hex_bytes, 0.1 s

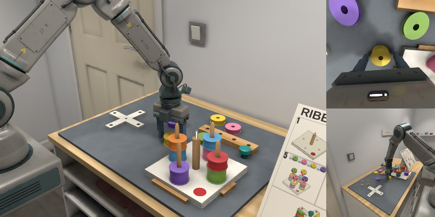R 13 561 951, 1 100 -1, 82 -1 -57, 74. Base. Camera 597, -1 43 90, 100 3 0

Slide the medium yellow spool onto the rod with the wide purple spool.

800800800800800800B1A800800800
